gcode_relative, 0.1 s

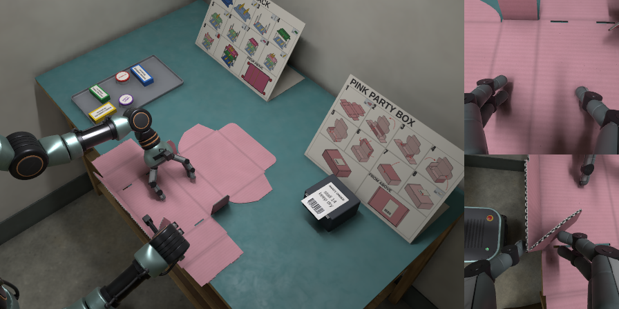R 461 -109 49, 13 51 -85, 99 3 17, 40, tips 0 -28 144, 12 29 146, -12 30 146. L 614 35 22, 8 -59 -80, -100 -5 -6, 94, tips 0 56 145, 12 -54 146, -12 -55 146. Base. Camera 211 -714 1231, 40 48 -79, 77 -64 0

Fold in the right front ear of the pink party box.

T1 G91 G1 X0.3 Y3.3 Z-0.1 A0.0 B0.0 C0.0 S31.2
T1 M100 (thumb) 0.0 -5.2 1.5
T1 M100 (index) 0.0 3.0 1.2
T1 M100 (middle) 0.0 3.0 1.1
T2 G91 G1 X0.0 Y0.0 Z0.0 A0.0 B0.0 C0.0 S92.8
